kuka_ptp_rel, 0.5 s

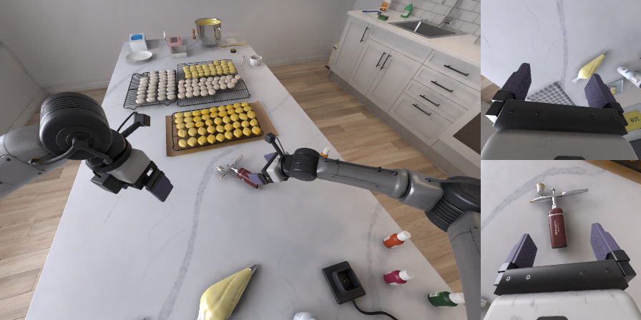R joints 73 53 -87 105 60 -37 -157, 599 -197 98, 58 47 -67, 63 -78 0, 94. L joints 96 37 -78 106 -80 95 35, 495 120 278, 3 -15 -99, -58 -81 11, 94. Torso joints 383. Camera 234 -20 618, 62 -17 -77, -26 -97 0

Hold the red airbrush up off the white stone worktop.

R: PTP_REL {A1 -4.91, A2 -5.44, A3 -1.13, A4 -6.23, A5 -5.61, A6 3.35, A7 1.96}
R: GRIP(63.3)
L: PTP_REL {A1 -0.02, A2 -0.06, A3 -0.01, A4 0.01, A5 -0.01, A6 -0.05, A7 0.06}
